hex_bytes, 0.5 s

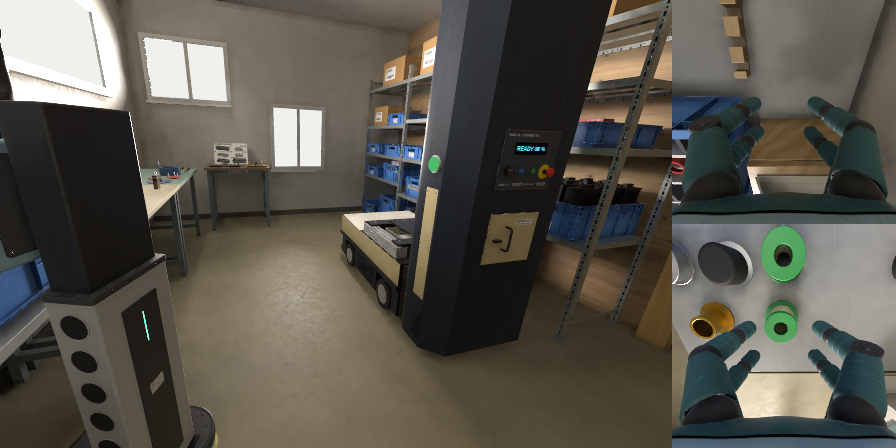R -1122 280 1071, 1 100 -1, -95 0 -32, 57, tips 18 -37 131, 19 37 131, -19 37 131, -19 -37 131. L -1110 269 237, 0 100 0, -95 0 -31, 47, tips 19 32 131, 19 -32 131, -19 -31 131, -19 32 130. Base. Camera 1220, 1 30 95, 100 -3 0

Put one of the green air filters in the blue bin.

7967CE9858008008007BD800800800800800800800800800800800800800800800800800800936800800800800800800800800800800800800800800800
